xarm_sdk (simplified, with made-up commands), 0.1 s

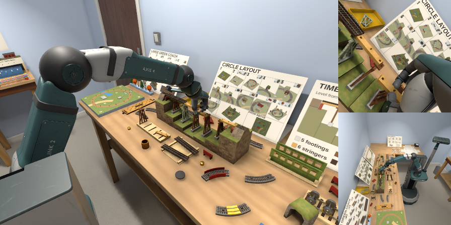R 160 -616 137, -8 -2 -100, 25 -97 0, 3, tips 18 33 107, 18 57 108, 6 45 62. Base. Camera -361 -154 562, 74 -43 -51, -53 -84 -7
arm.set_servo_cartesian([159.7, -616.5, 137.2, -179.9, 4.9, 14.8])
arm.set_gripper_position(30)
arm.move_thumb(18.3, 32.7, 106.9)
arm.move_index(18.3, 57.2, 108.5)
arm.move_middle(6.4, 45.0, 62.2)
base.move(0.0, 0.0, 0.0)

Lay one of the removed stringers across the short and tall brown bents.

arm.set_servo_cartesian([122.7, -641.2, 145.8, -179.9, 4.9, 11.1])
arm.set_gripper_position(0)
arm.move_thumb(18.2, 36.2, 104.2)
arm.move_index(19.5, 50.0, 104.8)
arm.move_middle(6.4, 45.0, 62.1)
base.move(-0.2, 0.0, 0.0)
